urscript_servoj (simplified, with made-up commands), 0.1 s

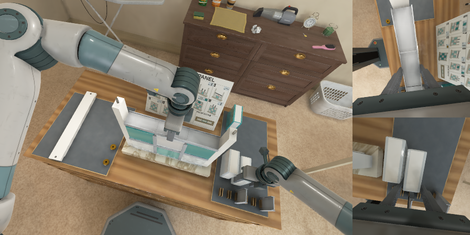R joints 99 69 -121 121 -99 69 51, 471 -398 99, 1 0 -100, 5 -100 0, 62. L joints 112 12 -103 104 -71 79 -1, 519 -29 306, 0 3 -100, 100 3 0, 57. Torso joints 795. Base. Camera 257 -59 878, 49 5 -87, 27 -96 10
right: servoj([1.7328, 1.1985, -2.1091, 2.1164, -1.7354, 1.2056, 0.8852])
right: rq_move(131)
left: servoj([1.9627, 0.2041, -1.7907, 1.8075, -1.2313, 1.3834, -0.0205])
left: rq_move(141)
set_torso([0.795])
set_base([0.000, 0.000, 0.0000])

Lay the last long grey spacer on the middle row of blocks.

left: servoj([1.9442, 0.2129, -1.7981, 1.8238, -1.2553, 1.3590, -0.0108])
left: rq_move(162)
set_base([0.000, 0.000, 0.0002])
